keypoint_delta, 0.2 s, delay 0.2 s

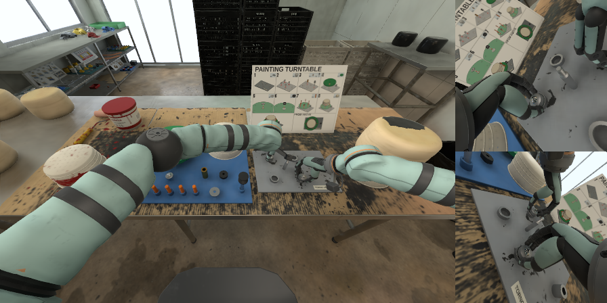R 275 470 306, 0 100 0, -48 0 88, 25, tips 13 20 104, 20 57 105, 5 57 106. L 172 471 406, 0 100 0, -48 0 -88, 25, tips 12 -21 104, 20 -58 105, 5 -58 105. Base. Head 0 40. Camera 1363, 0 74 67, 100 0 0

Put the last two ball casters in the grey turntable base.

R498482500505501489494501512t500494500i500507500m500507500 L496484499494501488506501512t500507500i500493500m500494500 B500500500 E500500
